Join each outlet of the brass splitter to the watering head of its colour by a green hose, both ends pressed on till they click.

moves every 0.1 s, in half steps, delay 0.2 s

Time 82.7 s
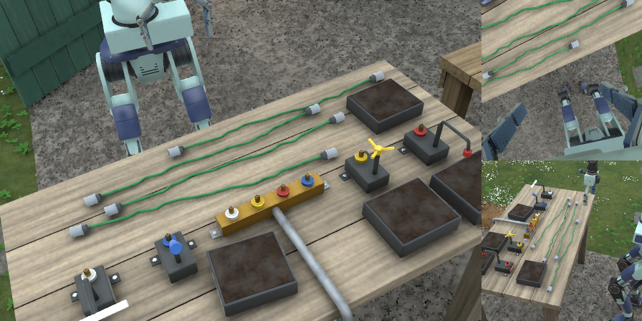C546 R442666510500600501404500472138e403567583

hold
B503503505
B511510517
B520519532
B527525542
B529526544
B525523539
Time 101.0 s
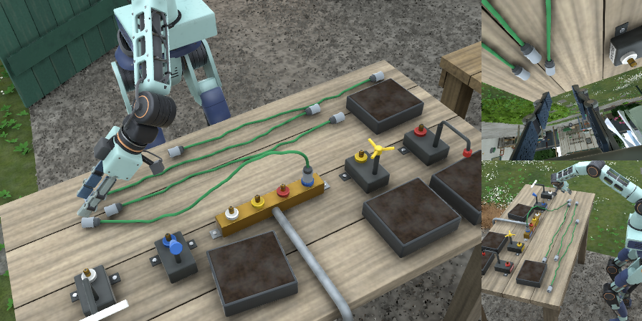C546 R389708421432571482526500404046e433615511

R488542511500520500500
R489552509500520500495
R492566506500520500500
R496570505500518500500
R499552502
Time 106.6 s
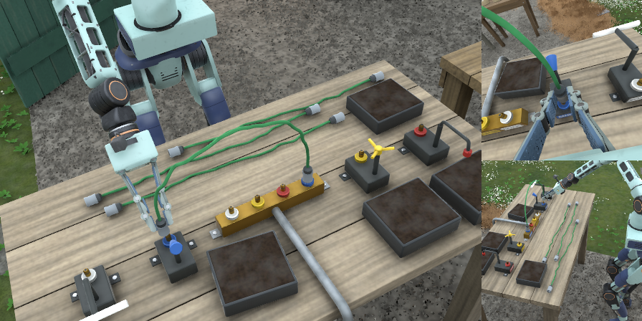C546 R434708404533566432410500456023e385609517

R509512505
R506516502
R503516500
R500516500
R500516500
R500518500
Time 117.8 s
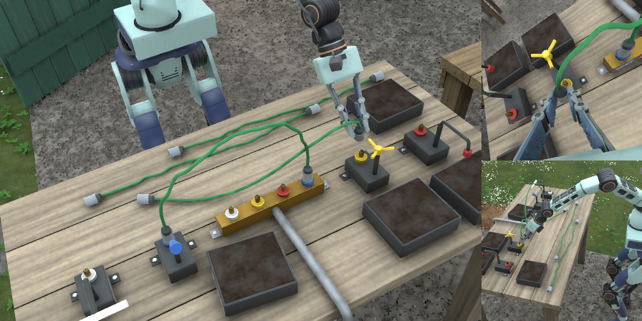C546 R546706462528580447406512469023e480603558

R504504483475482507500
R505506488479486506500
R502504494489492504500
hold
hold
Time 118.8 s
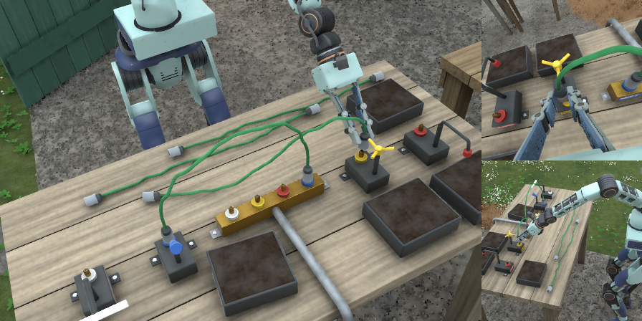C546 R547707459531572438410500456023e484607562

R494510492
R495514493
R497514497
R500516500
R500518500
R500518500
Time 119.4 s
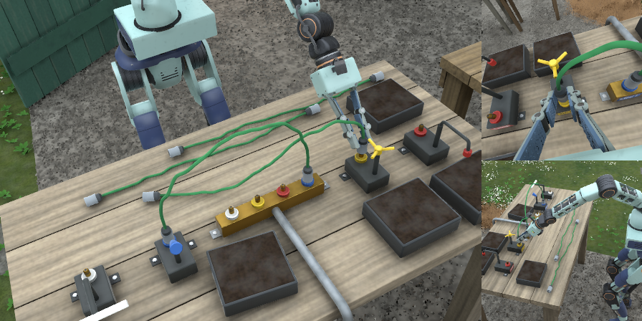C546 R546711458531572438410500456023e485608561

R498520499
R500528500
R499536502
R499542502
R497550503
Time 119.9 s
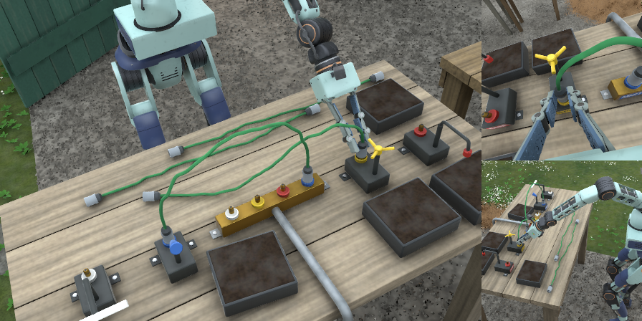C546 R546713458532570436410501456023e487611561

R497548503
R497552503
hold
R497550503
R497534500
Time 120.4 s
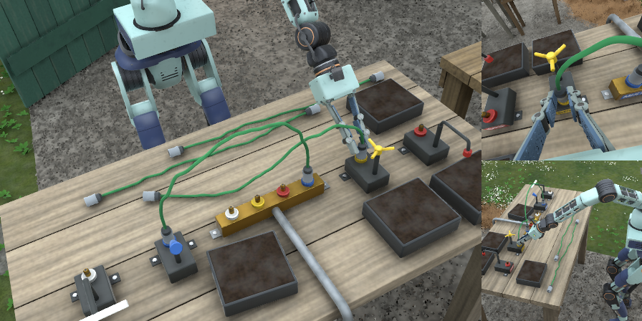C546 R546714458533568435410501456023e488613562

R498518499
R498504499
R500494497
R500492497
hold
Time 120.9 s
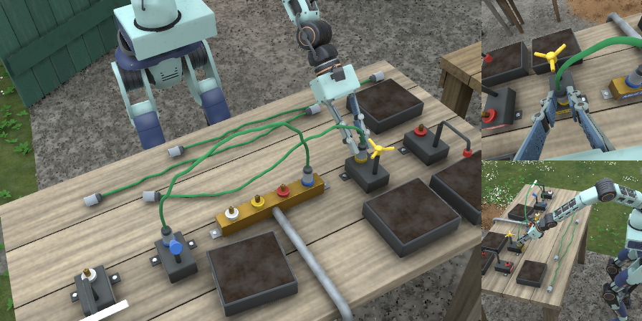C546 R546714458531571437410500456023e486611561

hold
hold
hold
R498494499498500499523
hold
hold
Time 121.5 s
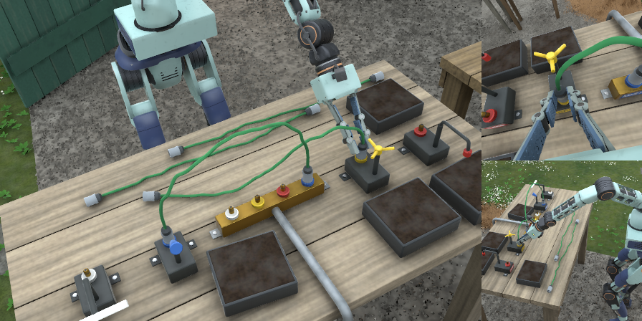C546 R546713458531572438410500456026e486610560

hold
hold
hold
R493496508500500503500
R481490518503498505500
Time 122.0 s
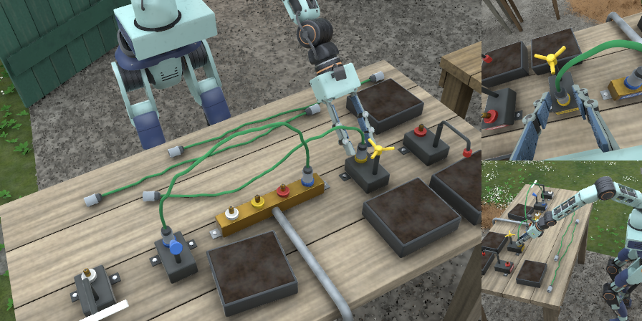C546 R546713458531571437410500456046e486610560

R464484527505494510500
R444482528508488518500
R429484524512484523500
R419486517515482526500
R413488512515482529500
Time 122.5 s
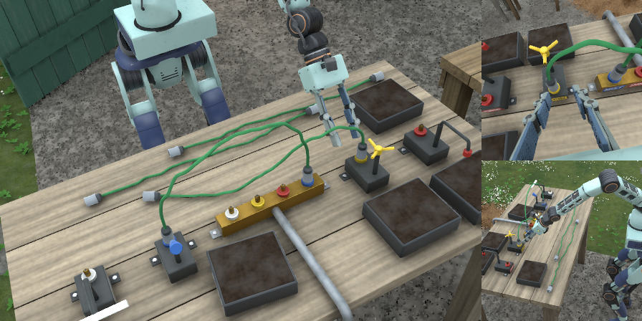C546 R534709464527579444415492448046e477598560

R410490507515482529500
R410492504515482529500
R409492498516482530500
R407494494516480530500
R409496490515480529500
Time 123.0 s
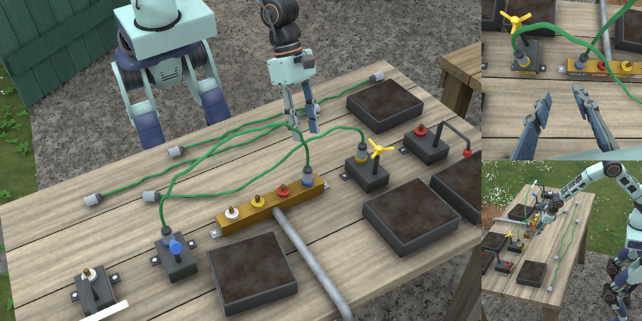C546 R508706466511591461431478431046e461589551

R413498488515482529500e477498478
R415496485515482529500
R414496484515482529500
R414498481515482529500
R415498479515482529500
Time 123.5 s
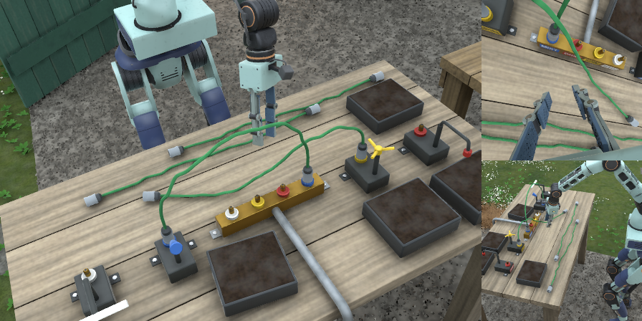C546 R486705463494596473450474418046e453588544

R416500478515482529500
R416498475513482527500
R416498472514482530500
R417500471514482530500
R418500469513482527500
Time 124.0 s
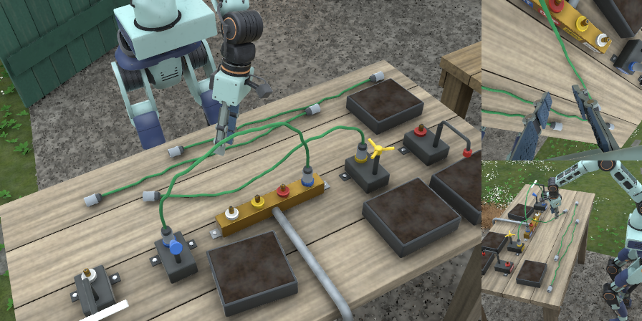C546 R460704456469594485475477406046e450592536

R416500469513482527500
R418500469512482529500
R420502468514482530500
R421504466515482529500
R424506466513482527500
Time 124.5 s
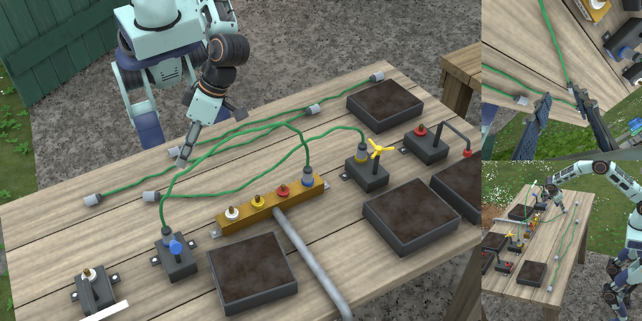C546 R437705447447584490497487401046e450600527

R437510469512480529500
R450514475512482526500
R468516482510486522500
R482514490505490515500
R495508496
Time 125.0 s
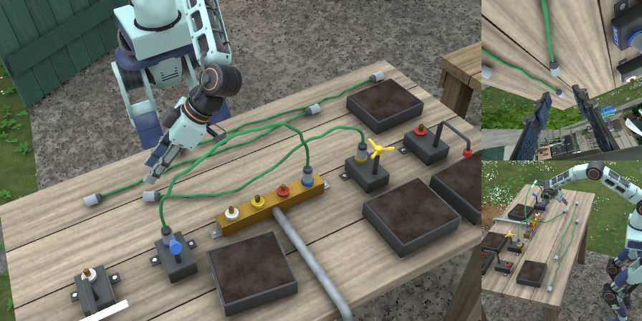C546 R423708440431572490514500401046e451611520

hold
hold
R497522503500504500500
R495542506500510500497
R495552506500512500500
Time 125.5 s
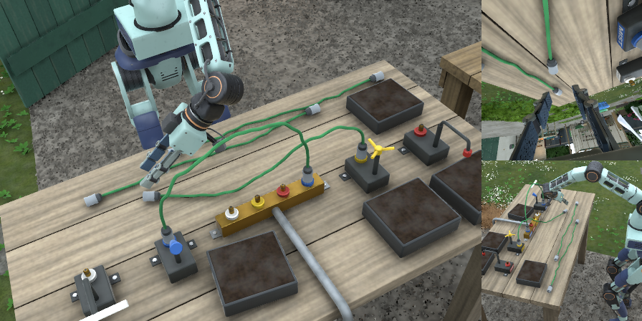C546 R422710440430571490514500401046e453614519

R495554506500512500500
R496554505500510500500
R497552503500510500500
R499538502
R500524500500502497497
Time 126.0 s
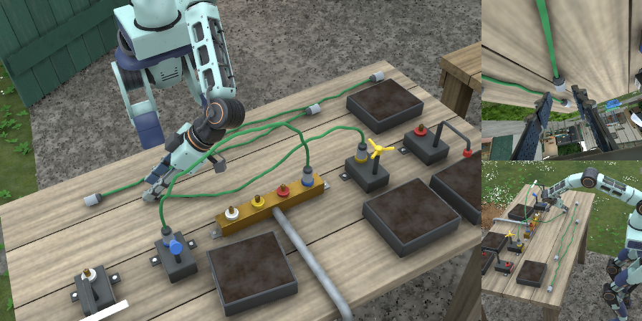C546 R421724442429570498503500400043e453625514

R500510500500500497497
R500504500500500500497
hold
R501500498500500500460
R500498500
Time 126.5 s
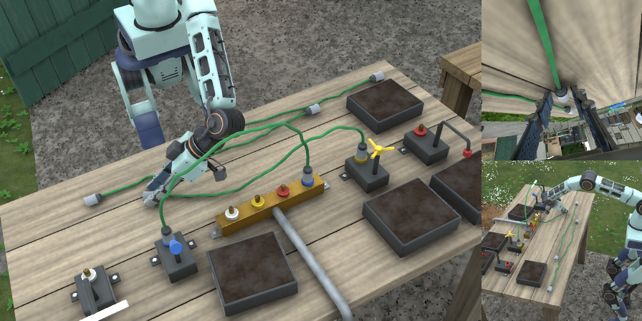C546 R421728442429571499502500400040e453628513

hold
hold
hold
hold
hold
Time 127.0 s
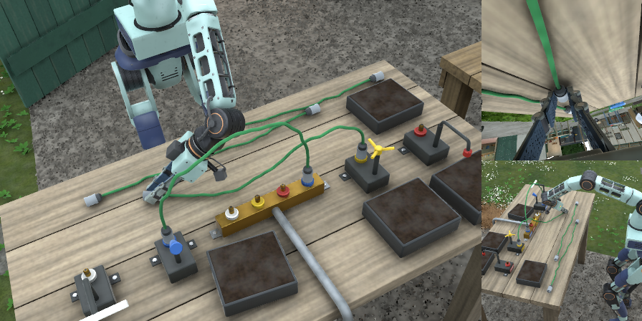C546 R421728442429571499502500400023e453628513

hold
R507486498497502495500
R517472496493506486500
R528466495490510478500
R535470493487514473500
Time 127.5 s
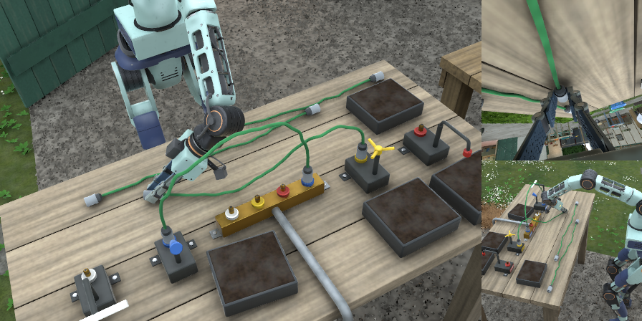C546 R423725441433574498500498400023e452624514

R539474492485516471500
R542474491485516468500
R542476488485516468500
R540480490486514470500
R543482490486514470500
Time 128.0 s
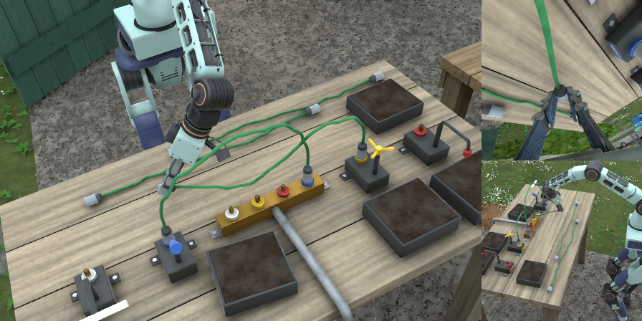C546 R433717439455589495484486402023e445612517

R545482491485516468500
R543482490484516470500
R542482491484514470500
R545484491485514468500
R545484491485514468500
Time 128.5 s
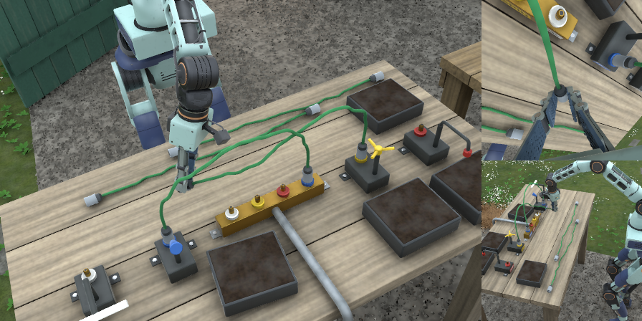C546 R445713436480597485465479409023e439602521

R545486491486516470500
R545486491486516470500
R545488491484514470500
R545488491484514470500
R545488491484514470500
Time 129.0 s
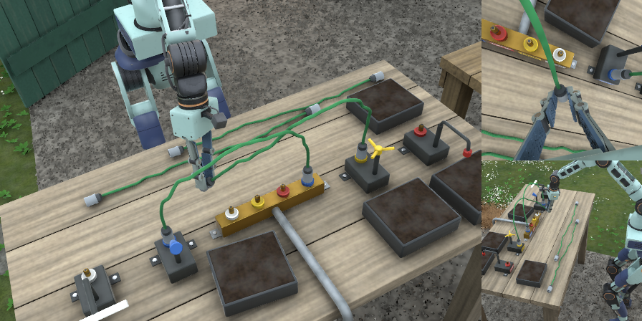C546 R458709434505596472446479419023e433595525

R548488491485514468500
R545490491485514468500
R548492491485514468500
R548496491485514471500
R548496491485516471500
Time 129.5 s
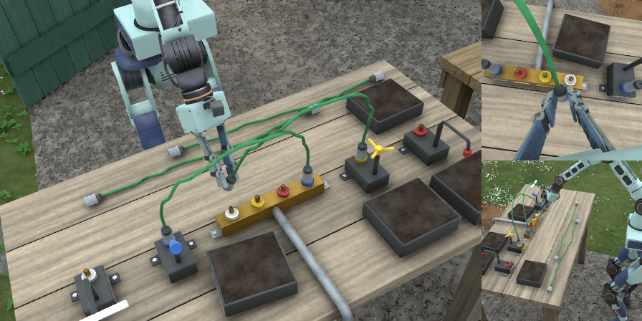C546 R471706431527586456430486430023e427592526

R542500488485516468500
R535506488485514468500
R523508488487510473500
R515508492490508481500
R508504494494504489500
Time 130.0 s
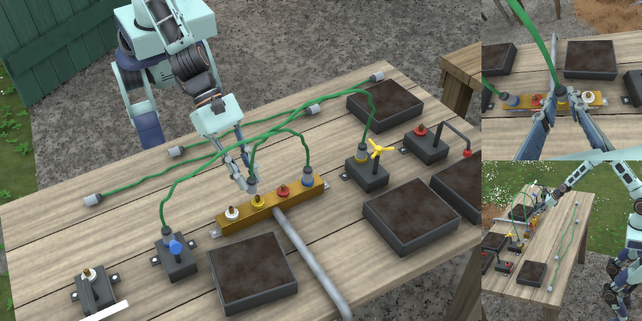C546 R481707428541568439418498443023e416597520

R504502498498502496500
hold
hold
hold
hold
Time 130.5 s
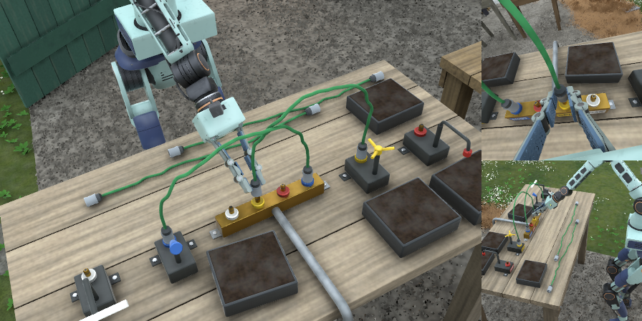C546 R482707427542566438417500444023e413599518

hold
R502506501
R502512501
R502516501
R502516501
R502516501
R500518500
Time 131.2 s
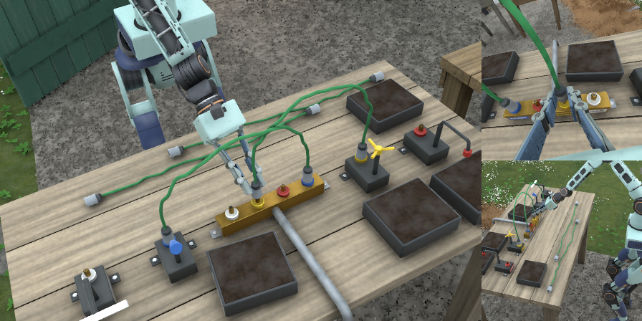C546 R483710428542566438417500444023e413601517

R500518500
R500518500
R500530500
R499538502
R499542502
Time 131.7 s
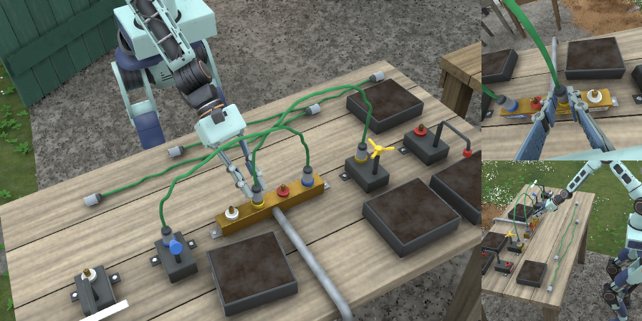C546 R483713428543565437417500444023e412603515

R496550502
R496554502
R497556503
R497550503
R497546503
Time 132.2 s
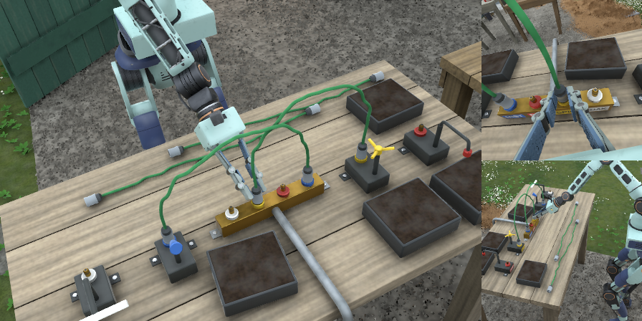C546 R483715428544562435417499444023e410606513

R497532500
R498516499
R498502499
R500494500
R500492500
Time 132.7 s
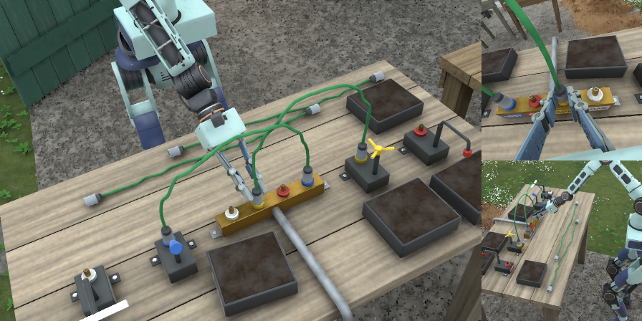C546 R483715428543564437417500444023e412604514

R498492499
hold
hold
R500492500500500500523
hold
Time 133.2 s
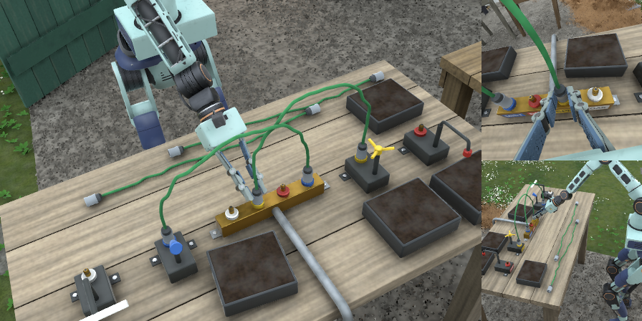C546 R483715428542566438417500444023e413604515

hold
hold
hold
hold
R493500505500498503500
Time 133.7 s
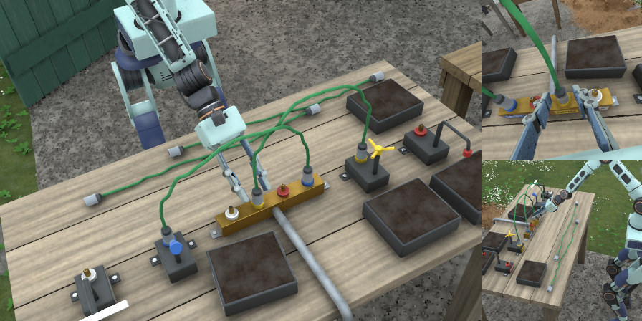C546 R483714428542566438417500444046e413603515

R484496513500496506500
R471492518502494510500
R459494520506490518500
R449496519507484525500
R443498517506482529500
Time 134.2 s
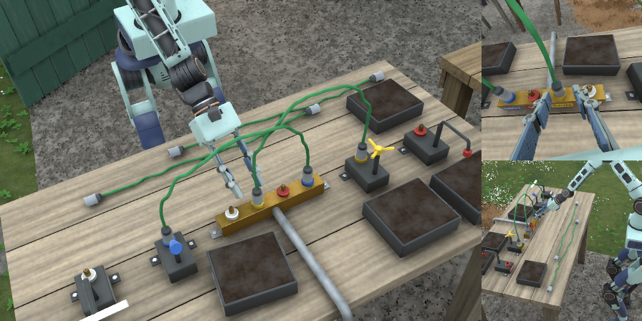C546 R475712432539572442422493438046e413598519

R440500514506482529500
R440502514508480531500
R437502512508480531500
R440500509508480531500
R438502510508482531500
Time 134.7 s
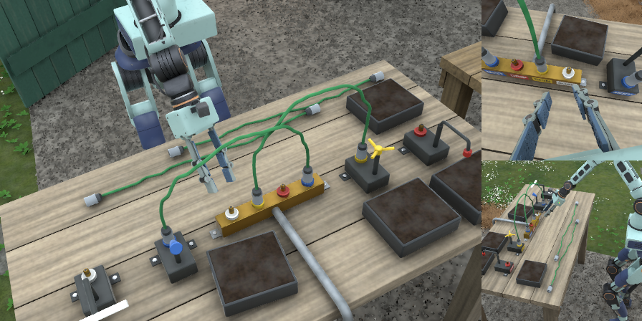C546 R458712436527585454439478424046e415591525

R437502509507482532500
R440502509507480532500e529494509
R441502507508480531500
R439502506508482531500
R437500506507482532500
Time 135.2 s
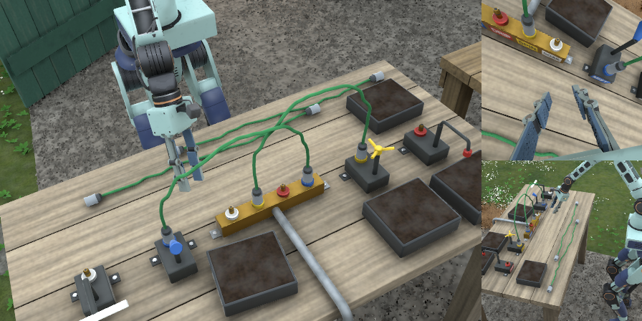C546 R443713438511592463460469413046e420589528

R441502507507482532500
R439500506507482532500
R437502506509480532500
R441502507508482531500
R441502507507482532500
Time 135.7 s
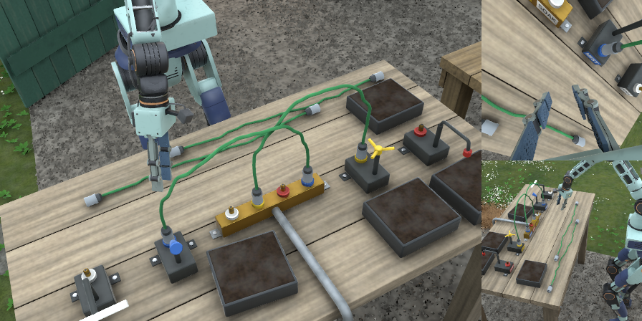C546 R424713440487594470489469406046e424590528

R441502507507480532500
R438502507508480531500
R438502507508482531500
R441502507507482532500
R441502507505480531500
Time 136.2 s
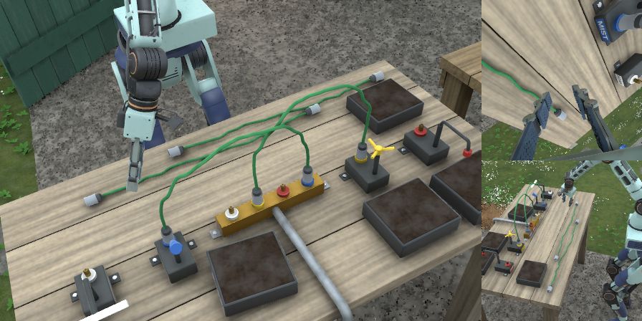C546 R407713442465589472516476404046e429591527

R440502509508480531500
R440504509508482531500
R445508505505482531500
R454510505505482531500
R465514504506482529500
